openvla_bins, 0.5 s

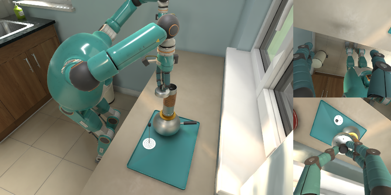R 66 -46 694, 0 74 67, -19 -66 73, 12, tips 0 -14 145, 12 16 147, -12 14 146. L 96 -400 1128, 0 74 67, -15 66 -74, 126, tips 0 75 145, 12 -74 147, -12 -74 147. Base. Camera 792, 0 -74 -67

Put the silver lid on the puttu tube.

175 86 162 128 127 129 0 128 128 128 128 128 128 128 128 128 128 128 128 128 128 128 255 128 128 128 128 128 128 128 128 128 128 128 128
